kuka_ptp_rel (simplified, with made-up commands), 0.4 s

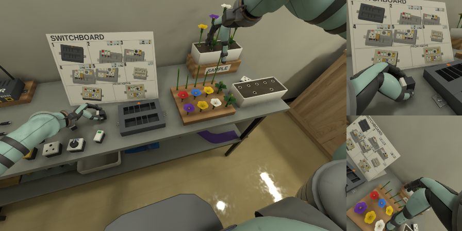R joints 84 89 -51 119 -128 95 -155, 487 -278 326, 0 0 -100, 100 0 0, 81, tips 13 -10 103, 18 89 104, 3 90 105. L joints 47 49 -49 83 85 -30 47, 591 143 28, -2 -70 -71, -100 3 -1, 23, tips 13 -22 104, 17 -57 105, 4 -58 105. Torso joints 235. Base. Camera 139 -25 551, 55 -21 -80, -30 -95 4

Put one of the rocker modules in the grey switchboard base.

L: GRIP(17.2)
L: SET_thumb({thumb_x -0.1, thumb_y -1.1, thumb_z 0.2})
L: SET_index({index_x 0.5, index_y 1.9, index_z 0.3})
L: SET_middle({middle_x 0.0, middle_y 2.7, middle_z 0.2})
